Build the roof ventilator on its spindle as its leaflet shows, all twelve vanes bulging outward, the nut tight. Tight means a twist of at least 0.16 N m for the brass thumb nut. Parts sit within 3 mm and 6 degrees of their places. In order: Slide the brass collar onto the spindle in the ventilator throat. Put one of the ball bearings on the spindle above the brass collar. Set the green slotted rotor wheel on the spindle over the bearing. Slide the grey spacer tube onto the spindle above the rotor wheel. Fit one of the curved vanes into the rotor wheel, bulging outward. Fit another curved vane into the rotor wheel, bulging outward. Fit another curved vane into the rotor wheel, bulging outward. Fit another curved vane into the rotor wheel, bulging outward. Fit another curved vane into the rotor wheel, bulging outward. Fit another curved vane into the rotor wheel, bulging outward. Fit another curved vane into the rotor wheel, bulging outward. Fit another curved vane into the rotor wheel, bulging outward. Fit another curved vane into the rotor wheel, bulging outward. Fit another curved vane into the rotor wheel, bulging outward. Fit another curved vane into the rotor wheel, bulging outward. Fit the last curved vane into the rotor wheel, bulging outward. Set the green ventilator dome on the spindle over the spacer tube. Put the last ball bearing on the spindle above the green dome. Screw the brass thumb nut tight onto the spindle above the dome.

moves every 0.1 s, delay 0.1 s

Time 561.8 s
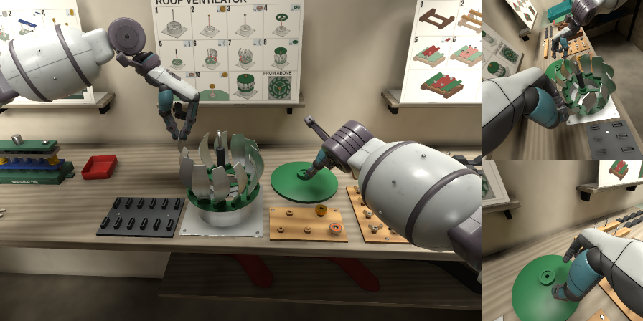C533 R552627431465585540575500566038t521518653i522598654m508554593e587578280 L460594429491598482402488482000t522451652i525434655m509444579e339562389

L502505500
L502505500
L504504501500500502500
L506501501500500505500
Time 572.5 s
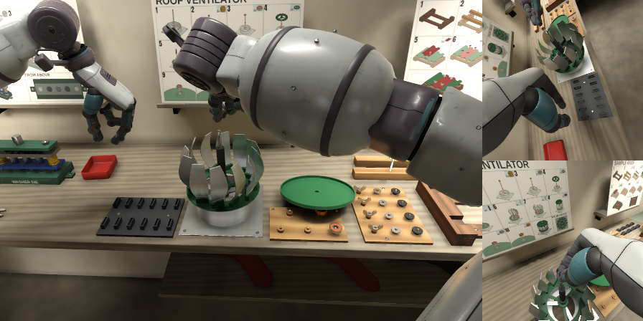C533 R487575412466585541576500565000t522552653i525568655m509555592e574548300 L419587414464593501410465475006t522460653i524423655m509445593e312554373

R510503491500515500500t500483500i498516500m500500501
R512503489499518500500t500482500i498515500
R514503488499520500500t500488500
R514503489499520499500
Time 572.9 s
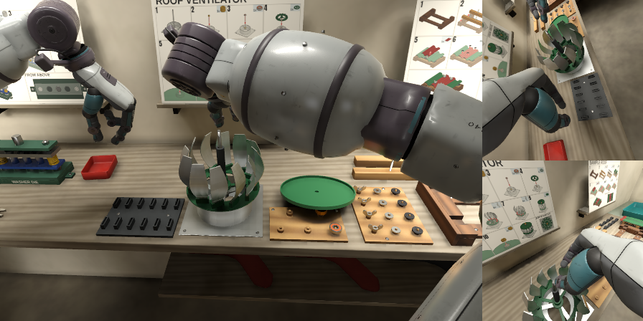C533 R492576409475585547588500547014t521535653i523583655m509554593e573546301 L419587414464593501410465475006t522460653i524423655m509445593e312554373

R514503489499520499500
R513503489498521499500e489483508
R513504489498521500500e487468503
R513503489499520500500e485460500
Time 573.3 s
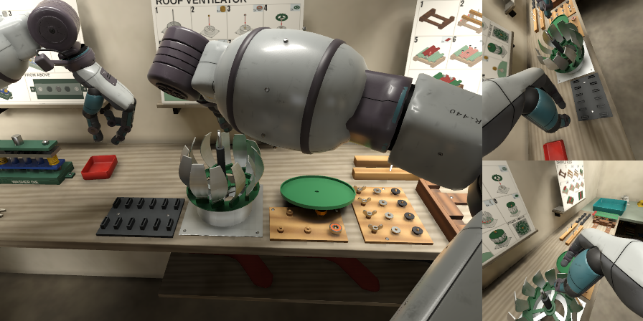C533 R499577404489585552598500520018t521531653i523585655m509555593e570543303 L419587415464593501410465475006t522460653i524423655m509445593e312554373

R513503489499520499500e484461500
R513502489498521499500e484469503
R514503490498521500500e482470503
R514504490498520500500e483474503
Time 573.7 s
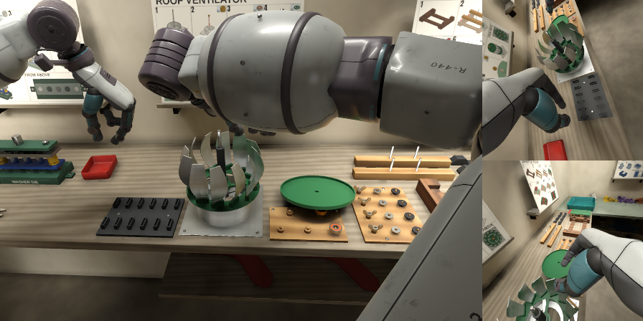C533 R505579400504585552600501491018t521531653i523585655m509555593e564528303 L419587414464593501410465475006t522460653i524423655m509445593e312554373

R514503490498520500500e483475503
R513503489498520500500e483479504
R513502490499520500500e482476502
R513504491499520500500e485484504
